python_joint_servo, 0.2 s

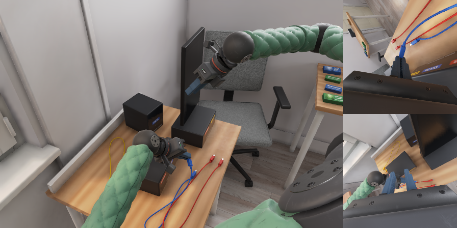R joints 73 40 -75 135 52 -80 88, 616 4 1117, 48 36 -80, 16 -93 -33, 25. L joints 32 46 -55 118 87 -62 15, 571 59 870, -14 -73 -67, 51 53 -68, 3. Torso joints 762. Base. Camera 90 499 1596, 62 -47 -63, -62 -79 -1
right.servo_j([1.274, 0.701, -1.316, 2.356, 0.916, -1.393, 1.537])
right.gripper.move(0.025)
left.servo_j([0.555, 0.811, -0.956, 2.060, 1.517, -1.080, 0.264])
left.gripper.move(0.003)
torso.move(0.762)
base.move(0.000, 0.000, 0.000)

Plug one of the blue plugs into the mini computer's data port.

right.servo_j([1.175, 0.722, -1.353, 2.409, 0.732, -1.353, 1.612])
right.gripper.move(0.022)
left.servo_j([0.491, 0.848, -0.908, 2.101, 1.502, -0.966, 0.346])
left.gripper.move(0.000)
